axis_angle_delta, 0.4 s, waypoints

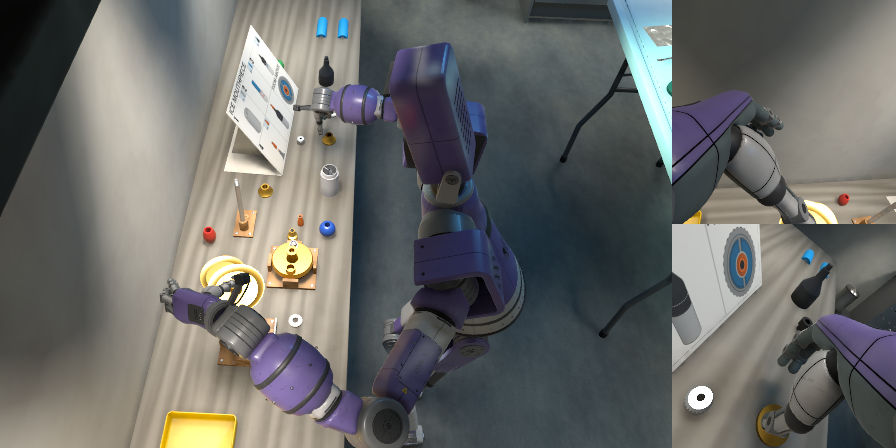R 349 -656 60, 0 0 -100, -1 -100 0, 56, tips 15 11 124, 23 83 126, 6 82 125, -10 40 66. L 517 231 475, 7 -76 -64, -100 -9 0, 96, tips 15 12 123, 21 -106 124, 4 -106 125, -13 -107 122. Base. Camera 234 832 1522, 2 -59 -81, -100 -6 2

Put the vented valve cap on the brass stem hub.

right position: 6.7 3.5 0.1; rotation: 0.10 -0.05 0.99 1.2; gripper: 5.6; thumb: 0.0 -0.1 0.0; index: 0.0 0.0 0.0; middle: 0.0 0.0 0.0; ring: 0.0 0.1 -0.1
left position: 0.0 0.0 0.0
base: 0.0 0.0 0.0
